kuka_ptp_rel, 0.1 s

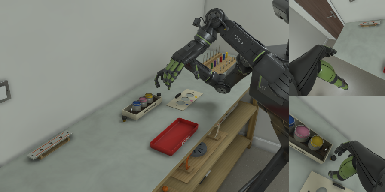R joints -4 39 39 108 21 -94 27, 340 -596 99, -3 2 -100, 60 -80 -4, 58, tips 15 10 125, 24 83 126, 7 83 126, -10 40 66, -21 39 60. L joints 114 18 -75 80 76 -98 59, 534 44 450, 0 0 -100, -100 0 0, 96, tips 15 12 123, 21 -106 124, 4 -106 125, -13 -107 122, -28 -104 102. Torso joints 449. Base. Camera 964 929 885, -28 -84 -46, -95 31 0

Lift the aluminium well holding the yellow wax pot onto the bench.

R: PTP_REL {A1 3.42, A2 0.33, A3 -4.01, A4 -1.99, A5 -1.83, A6 0.62, A7 1.66}
R: GRIP(57.7)
L: PTP_REL {A1 0.01, A2 0.02, A3 0.01, A4 0.05, A5 0.01, A6 -0.02, A7 0.03}
